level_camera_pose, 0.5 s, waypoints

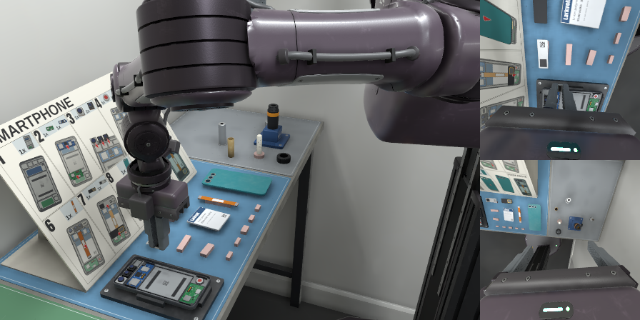R 39 169 1015, 0 100 0, 17 0 99, 110. L -146 493 600, 0 100 0, 93 0 -36, 9. Base. Camera 548, 0 48 88, 100 1 0
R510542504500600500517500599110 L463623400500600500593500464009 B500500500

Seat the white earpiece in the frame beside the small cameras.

L454626396500600500593500464007 B501500500
